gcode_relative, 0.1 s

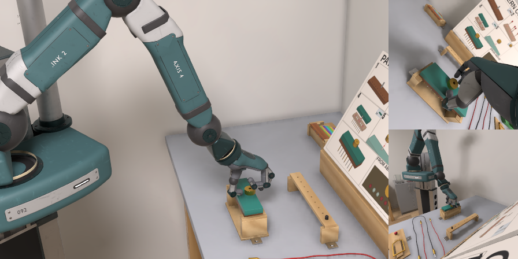R 264 489 73, 0 0 -100, 41 91 0, 25, tips 16 20 106, 16 75 108, 6 44 74. Base. Camera 1064 -379 837, -67 59 -44, 68 73 -6

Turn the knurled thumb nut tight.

G91 G1 X0.1 Y-0.4 Z5.2 A0.0 B0.0 C0.0 S24.6
